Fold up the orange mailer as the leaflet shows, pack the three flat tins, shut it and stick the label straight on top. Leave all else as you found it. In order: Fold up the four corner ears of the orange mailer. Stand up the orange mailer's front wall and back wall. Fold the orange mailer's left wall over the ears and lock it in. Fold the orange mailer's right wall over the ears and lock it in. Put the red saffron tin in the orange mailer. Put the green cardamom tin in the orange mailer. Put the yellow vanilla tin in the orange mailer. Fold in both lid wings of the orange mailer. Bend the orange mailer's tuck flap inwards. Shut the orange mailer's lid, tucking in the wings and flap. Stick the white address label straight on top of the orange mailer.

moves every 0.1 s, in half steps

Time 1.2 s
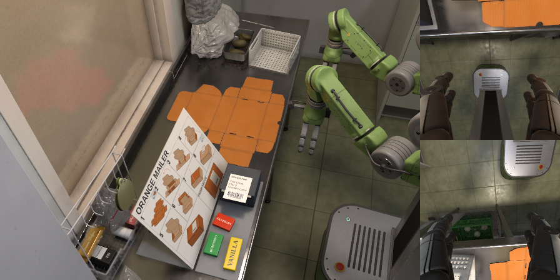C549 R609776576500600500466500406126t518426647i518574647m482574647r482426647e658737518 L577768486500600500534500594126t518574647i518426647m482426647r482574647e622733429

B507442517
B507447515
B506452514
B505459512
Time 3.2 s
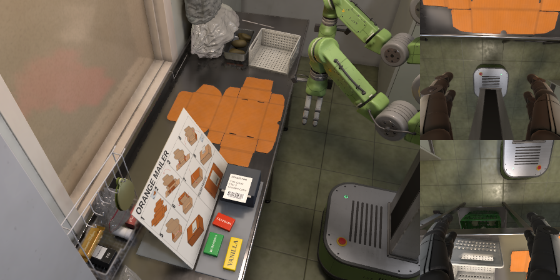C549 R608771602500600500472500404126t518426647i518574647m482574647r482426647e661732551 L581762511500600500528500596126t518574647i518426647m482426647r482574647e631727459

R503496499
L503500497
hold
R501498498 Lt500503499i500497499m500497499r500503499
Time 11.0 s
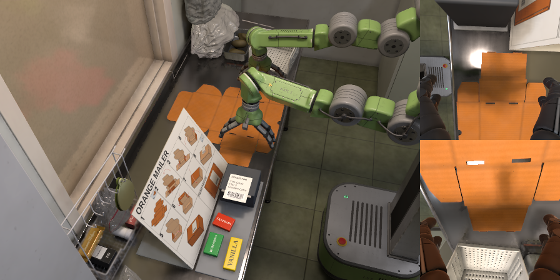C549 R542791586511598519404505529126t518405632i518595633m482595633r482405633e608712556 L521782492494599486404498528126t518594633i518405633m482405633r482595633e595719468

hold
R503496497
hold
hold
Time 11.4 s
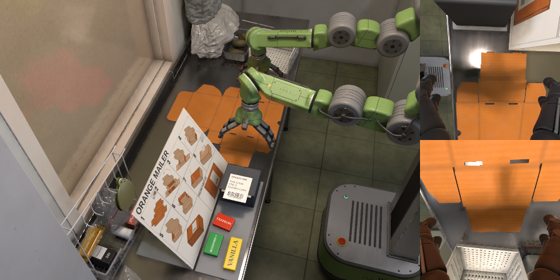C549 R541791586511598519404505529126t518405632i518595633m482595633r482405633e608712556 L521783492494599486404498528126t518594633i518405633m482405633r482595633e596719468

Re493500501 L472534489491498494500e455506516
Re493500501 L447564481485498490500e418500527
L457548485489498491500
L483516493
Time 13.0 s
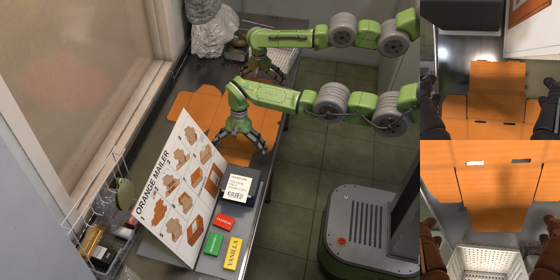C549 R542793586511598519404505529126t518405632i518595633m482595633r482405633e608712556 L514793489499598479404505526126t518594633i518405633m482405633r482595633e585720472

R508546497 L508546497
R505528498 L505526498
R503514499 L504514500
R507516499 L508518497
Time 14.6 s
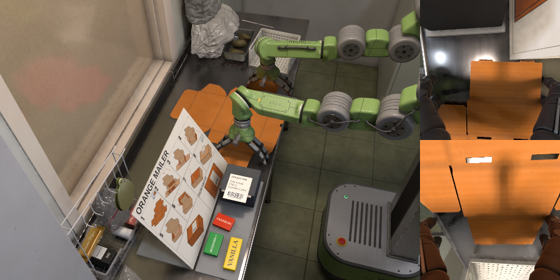C549 R552800581512598518407505537126t518405632i518596633m482595633r482405633e619724553 L516800487497598479406505534126t518594633i518405633m482405633r482597632e588726470

R530504491 L522504494
R528504496498496495500 L534504490498498495500r500493504
R531502498499490493500 L545504490498494495500r500494503
R533500498499488493500 L550504488497494492500
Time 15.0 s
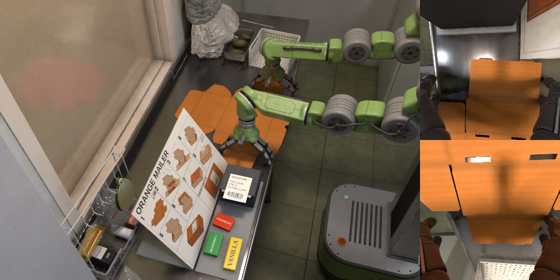C549 R557799579513598517406506535126t518405632i518595633m482595633r482405633e624726552 L521800486498598479405505532126t518594633i518405633m482405633r482595633e593728468

R531500498499490493500 L552502489497494492500r500494503
R522500498 L552502489496492494500
R512502498500496496500 L547504491498492495500
L531504493
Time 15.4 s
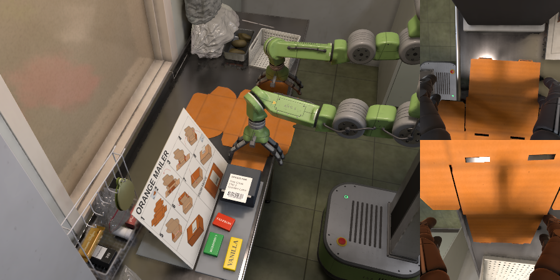C549 R560799579513598518405507531126t518405632i518594634m482595633r482405633e627727551 L530799484500598478404506527126t518594633i518405633m482405633r482594634e601731465

L515504495498498495500r500496502
Ri500498501
hold
R504504500499500497500 L503506497500500496500r500497502
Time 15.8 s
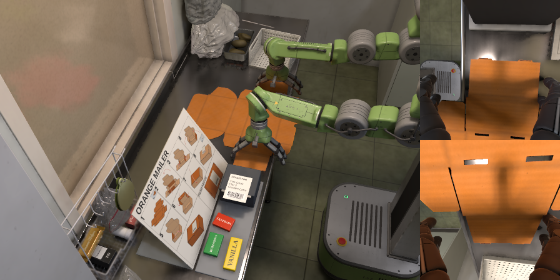C549 R560799579513598518405507530126t518405632i518594634m482595633r482405633e627727551 L532799484501598479404507526126t518594633i518405633m482405633r482594634e602731465

R499506502491498505500 L499508497507502499500
R494508504486498514500 L493508497516502502500
R490508504484498517500i500499501 L489508500524502505500
R488506504484498517500i500501500 L488508502523502507500r500499500
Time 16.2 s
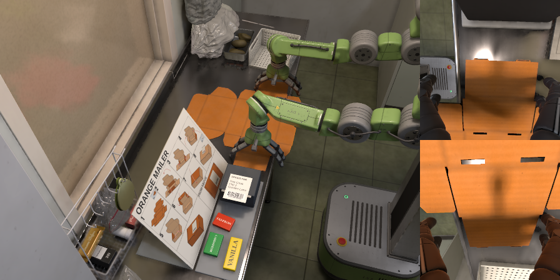C549 R559800580506599511404502529126t518405632i518591635m482595633r482405633e630729553 L531800484499599487404502527126t518594633i518405633m482405633r482591635e603733462

R491502496488502513500i500502499 L495506507516498504500r500502499
R496498488493504506500i500502499 L502500512509496499500
R500490489492506493500i500502499 L505490509503494488500r500503498
R502482494488506482500 L503482503500494478500r500502499
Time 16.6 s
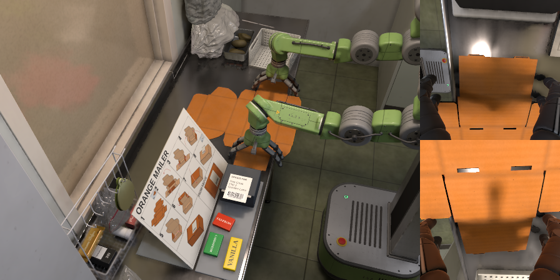C549 R557800579499600504405498530126t518406633i518594634m482595633r482405633e630728554 L530801486498600497403498526126t518594633i518405633m482405633r482592635e603733461

R502476496488504476500e447472519 L502476501498496473500r500502499
R507478492488504476500e450480516 L508476497498496473500
R520482482490504481500 L521480487498496480500
R535488473495502487500t502500500 L536486476499498487500
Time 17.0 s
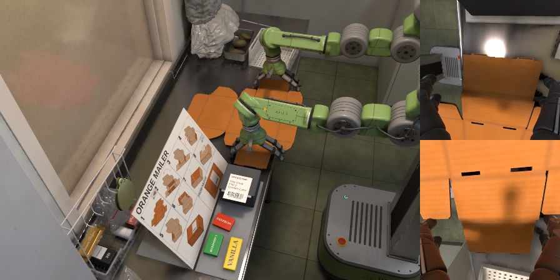C549 R559796577516598494407517532126t517406633i518595633m482595633r482405633e622724557 L531796485517598496404518524126t518594633i518405633m482406634r482595633e594726463

R543492468497502492500 L544492471499498491500
R541490467499502493500e521508487 L544492472499498493500m500499499
R532494470499498493500 L535494482498502495500
R520500472499496497500 L525498491498504499500
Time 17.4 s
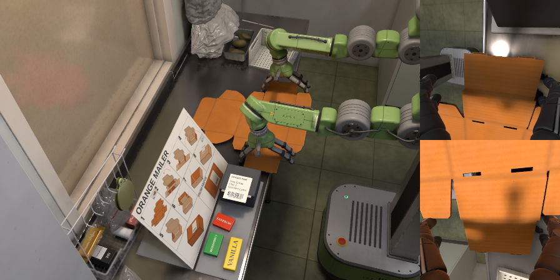C549 R567794570521597493407522531126t518406633i518595633m482595633r482405633e627725554 L540795479522597495406522524126t518594633i518405633m482406634r482595633e600726460

R515496474504498512500 L520494498502502512500m500498499
R513486473507500525500 L521486502505500524500
R513484479505500519500 L520486504505500519500
hold
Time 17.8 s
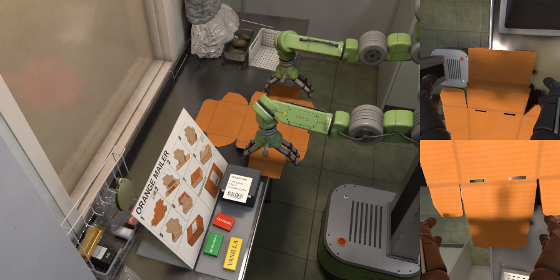C549 R568793567511599496406512531126t519406633i518595633m482595633r482405633e638728549 L543794479512599497404512525126t518594633i518405633m482405633r482595633e610729457

Rt499500500 L502498501m500501500
L497500501500502500500
R498502499500498500500i500499500
hold
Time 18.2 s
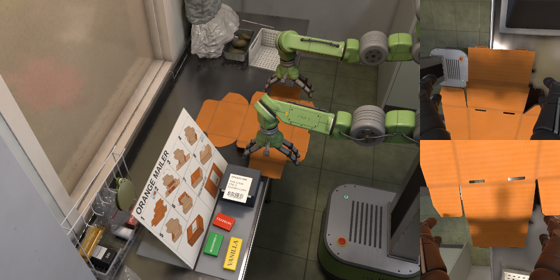C549 R569793566510599497406511531126t518406633i518595633m482595633r482405633e638728549 L543793479510599497404511525126t518594633i518405633m482407634r482595633e611729457

hold
hold
L502498501
Ri500501499
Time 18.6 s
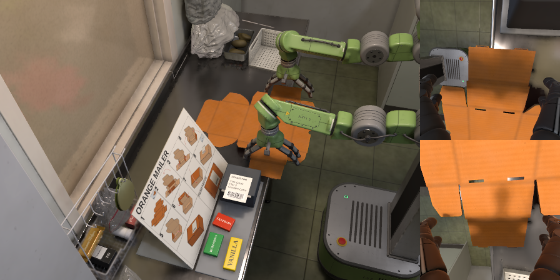C549 R569793566510599497406510531126t518406633i518594634m482595633r482405633e638728549 L543793479510599497404510525126t518594633i518405633m482407634r482595633e611729457

hold
R501502503498494506500i500502499 L499504497506506502500
R505510509492486514500 L498510488514514508500
R508520512490482524500 L498518484522518515500
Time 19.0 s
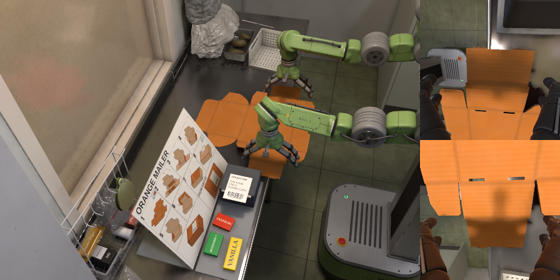C549 R569794567505600495404507527126t518406633i518595633m482595633r482405633e640729550 L542794478508600502405507529126t518594633i518405633m482407634r482595633e612731455

R508526507489488532500i500501499 L501526487525514519500
R504522500491496529500 L504522495521504517500
R502510494496504516500 L506510502511496509500
R499500491499508502500 L503500508502492501500
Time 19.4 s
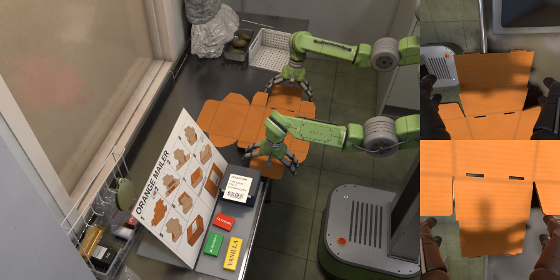C549 R569798567488599489403491523126t518406633i518594633m482595633r482405633e650735549 L543798477498599515406493533126t518594633i518405633m482407634r482595633e620736451

R499492493499506491500 L501492507496494494500
R499486493502504486500i500502499 L503488508492494493500m500498499
R498480488504504484500 L504482510490494494500
R500478485507504488500t502500500 L505478513490496494500
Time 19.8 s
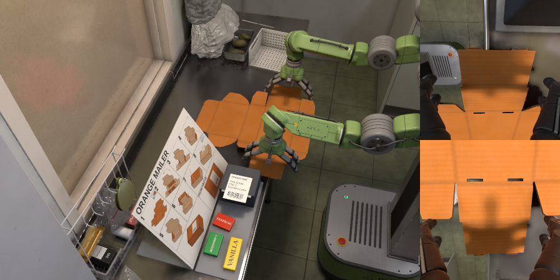C549 R569796566496599490404498528126t517406633i518596633m482595633r482405633e646732549 L543796478501599511404498529126t518594633i518405633m482405633r482595633e617734453

R498476484507504492500 L507476514489498495500
R500482485507502494500 L507482514492498499500
R499490491t502500500 L505492509r500499500
L503498503498500499500
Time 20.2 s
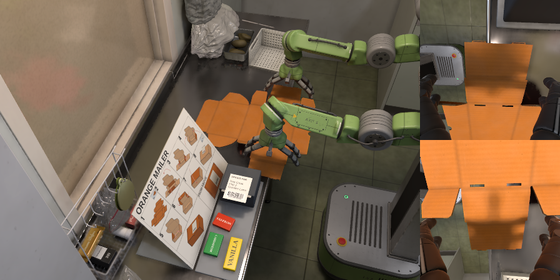C549 R569792564500600495404501529126t518405632i518596632m482595633r482405633e644730548 L544792480502600506404501527126t518594633i518405633m482405633r482595633e616732454

Ri500499500 L502500501498500499500
hold
R500494494 L505496504498500499500
R500482485502502496500 L508484512497498497500r500501499
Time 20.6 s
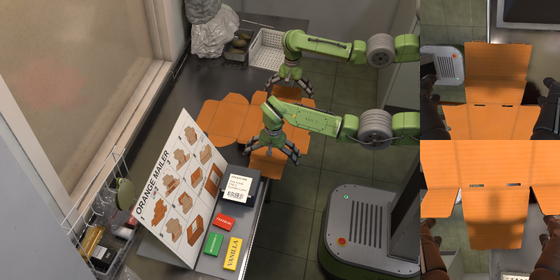C549 R568792564500600495404501529126t519405632i518594633m482595633r482405633e644730548 L543792480503600505404501527126t518594633i518405633m482405633r482594634e616732455

R495474474 L510474523
R491472464t501501501 L512472535500502500500
R490476461497498501500e495498491 L513476538
R492484467497498503500e496506494 L512484533504502500500r500502499
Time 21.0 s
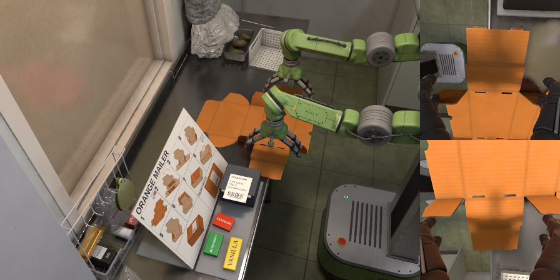C549 R567787558501600495405503530126t519405632i518594634m482595633r482405633e642728547 L545788486503600504404502527126t518594633i518405633m482405633r482593634e616729457

R495492470495498502500i500502499e498506495 L510492528
R494494472495500502500 L511494526504502500500
R493498474495500502500t500501500i500502499 L509498525504502500500r500502499
R493508474497500503500 L509508525507500499500
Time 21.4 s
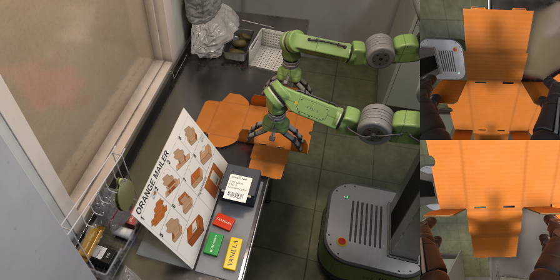C549 R565786551500600491404502529126t519406633i518595633m482595633r482405633e642728546 L547786493504600507404501529126t518594633i518405633m482405633r482595633e616729458

R493518474497500503500t499500500 L510518528r500501499
R491522468495500502500 L511522531504500500500
R493524465495500502500 L510524534504500500500
R494528467495500502500 L511530532505500498500m500501501
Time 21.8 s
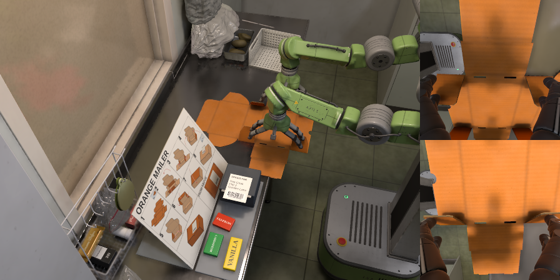C549 R563790545498599488404502529126t518405632i518596633m482595633r482405633e641730544 L549790499505599511404501528126t518594633i518405633m482405633r482595633e616731459

R494534472 L510534528
R495536476i500499500 L508536523503500499500
R497530481 L507530516
Ri500499500 Lr500500499
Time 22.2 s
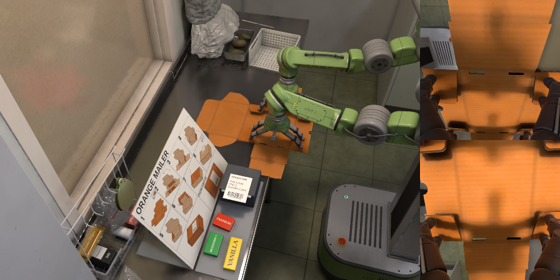C549 R561797540498599487404502529126t518406633i518594633m482595633r482405633e640732543 L551798504506599513404502529126t518594633i518405633m482405633r482595633e616733461

L504502502
Lr500501499
Ri500502499 Lm500502501
R502496501 L501496498
